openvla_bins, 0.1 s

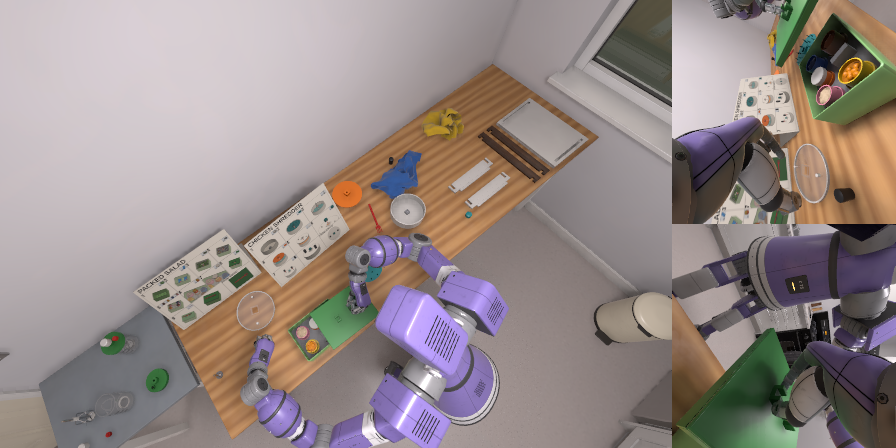R 59 318 1233, -46 67 58, 59 72 -36, 8, tips 15 31 124, 16 62 125, 7 45 63, -10 43 56. L -285 460 1233, -45 10 88, -43 85 -32, 35, tips 15 -13 124, 15 -81 125, 6 -44 74, -10 -40 66. Base. Camera 1471, -9 -39 -92

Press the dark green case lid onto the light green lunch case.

128 128 128 128 128 128 0 128 128 128 128 128 128 128 128 128 128 128 128 128 128 128 128 128 128 92 128 128 128 128 128 128 128 128 128 128 128 128 130 136 128
